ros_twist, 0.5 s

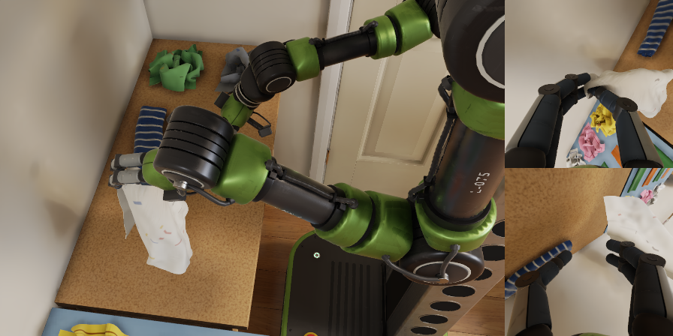R 424 -32 890, 50 65 -58, -24 74 63, 50, tips 0 -34 146, 12 33 147, -12 33 147. L 486 162 1094, 82 -18 -55, -57 -33 -75, 0, tips 0 5 146, 12 -6 147, -12 -6 148. Base. Camera 223 535 1697, 10 -56 -82, -99 -14 -3

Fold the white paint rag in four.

right_twist: {linear: {x: -0.009, y: 0.003, z: 0.001}, angular: {x: 0.41, y: 0.41, z: -0.44}}
right_gripper: {position: 0.050}
right_thumb: {thumb_x: 0.000, thumb_y: 0.000, thumb_z: 0.000}
right_index: {index_x: 0.000, index_y: 0.000, index_z: 0.000}
right_middle: {middle_x: 0.000, middle_y: 0.000, middle_z: 0.000}
left_twist: {linear: {x: 0.004, y: -0.011, z: -0.003}, angular: {x: -0.15, y: 0.15, z: 0.21}}
left_gripper: {position: 0.000}
left_thumb: {thumb_x: 0.000, thumb_y: 0.000, thumb_z: 0.000}
left_index: {index_x: 0.000, index_y: 0.000, index_z: 0.000}
left_middle: {middle_x: 0.000, middle_y: 0.000, middle_z: 0.000}
cmd_vel: {linear: {x: 0.000, y: 0.000}, angular: {z: 0.000}}
